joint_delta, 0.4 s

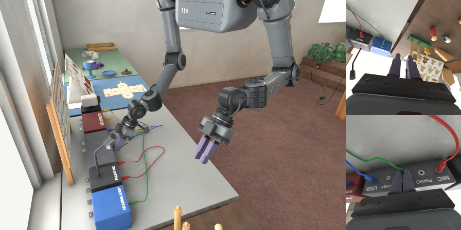R joints -9 -8 -19 78 38 -40 5, 422 -153 59, 47 -19 -86, 37 93 0, 8. L joints -30 10 10 125 -31 -56 27, 369 286 236, 57 -5 -82, 9 100 0, 19. Torso joints 652. Base. Camera 825 613 699, -62 -62 -49, -72 70 2

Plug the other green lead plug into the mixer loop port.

R491500497502497519507513 B500500500
